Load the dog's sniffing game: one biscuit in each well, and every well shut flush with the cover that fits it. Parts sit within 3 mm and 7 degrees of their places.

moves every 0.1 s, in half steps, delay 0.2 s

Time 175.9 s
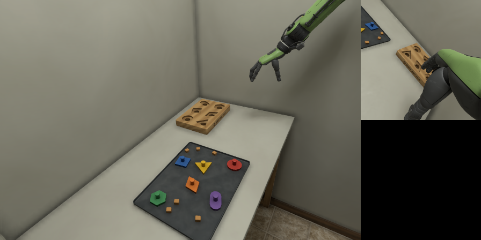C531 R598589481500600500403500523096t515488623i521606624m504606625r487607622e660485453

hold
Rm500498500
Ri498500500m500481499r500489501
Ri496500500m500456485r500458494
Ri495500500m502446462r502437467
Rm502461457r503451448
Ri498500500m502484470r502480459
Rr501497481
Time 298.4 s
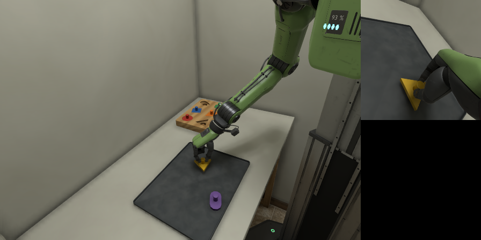C531 R516641410496600494401496487003t515534624i516560625m507544565r490541557e599560447

R509474612504458502500
R508488625501462494500
R509496629500472490500
R509498629499484488500
R510498628497494490500
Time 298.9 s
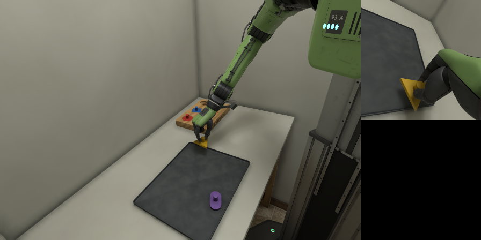C531 R519634442498600494412495452003t515534624i516560625m507545563r490542556e580528475

R513500628497506492500
R513502624497516495500
R512506609499522498500
R510508589501524502500
R507512561502520503500
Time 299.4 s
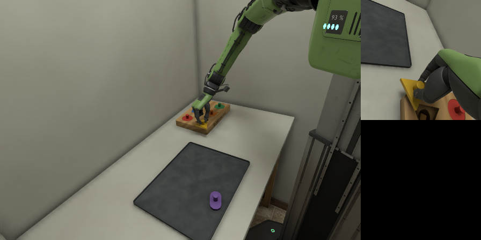C531 R522634473504600491410499457003t515534624i516560625m507545563r490542556e575523477

R504514536502516503500
R500510517
R499504506501502502500
hold
hold
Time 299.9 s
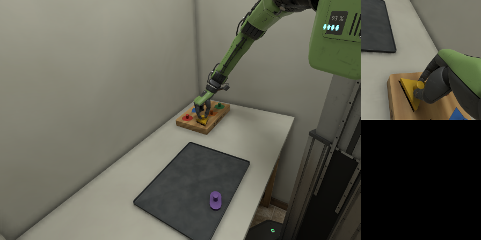C531 R523636485500600491405498470003t515534624i516560625m507545563r490542556e577529475

R500498497
R499500496
R499504496501500502500
R500506497501500502500
R500508500502500503500
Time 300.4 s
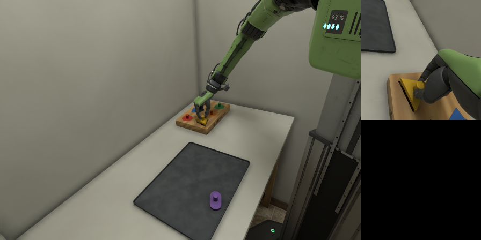C531 R523636485500600492405497470003t515534624i516560625m507545563r490542556e578529475

R500510500
R502510499502502503500
R502510499505502504500
R502510499505500504500
R500510497
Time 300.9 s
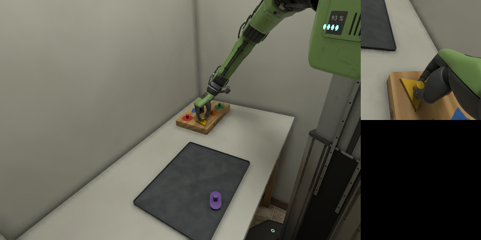C531 R523639485497600494405495471003t515534624i516560625m507545563r490542556e579532474

R500506497501500502500
hold
hold
R500500500t501507498i501492498r500501500
R498498501t500502499i500497499
Rt500499500i500501500r500499500
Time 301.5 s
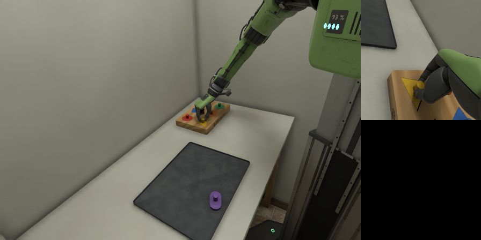C531 R523640484495600496405494471003t515535624i516560625m507545563r490542556e580534472

R500498500t500498500i500502500r500499500
Rt500497500i500503500
Rt500496500i500504500
Rt500496500i500503500m500500502r500500501
Rt500497500i500502500m500501504r500499505
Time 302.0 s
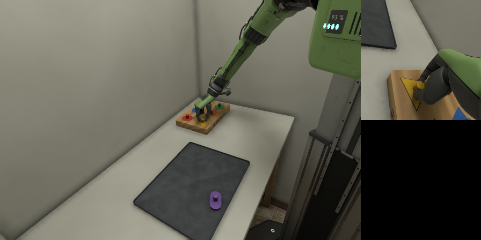C531 R523640485495600496405494470008t515531624i516563625m507545563r490542556e580534472

R500496500t500497500i499502500m500500506r500498506
R500488500m500499504r500498506
R502480499m500500503r500500505e498480501
R502484499m500498504
hold
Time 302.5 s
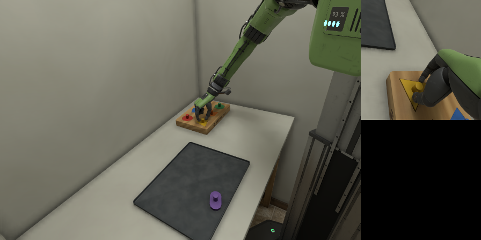C531 R523638485495600496405494471015t515527624i515568625m507545569r490540563e580533472

R500500500500500500500m500499503r500500501
hold
Rm499501502
hold
R502494499
R500480500e500482500
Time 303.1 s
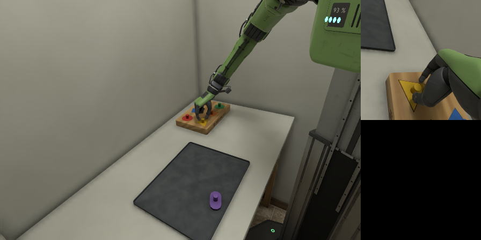C531 R523637485496600496405495470014t515526624i515568625m506543574r490540566e580531473

R500466500e500466500
R500458497e500458500
R500462497e500462500
R502476499e498478501
hold
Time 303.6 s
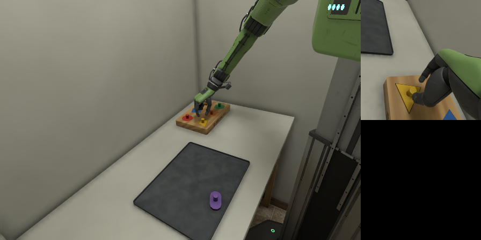C531 R523630485495600496405494470014t515526624i515568625m506544574r490540566e580522473

hold
hold
hold
hold
B500500495
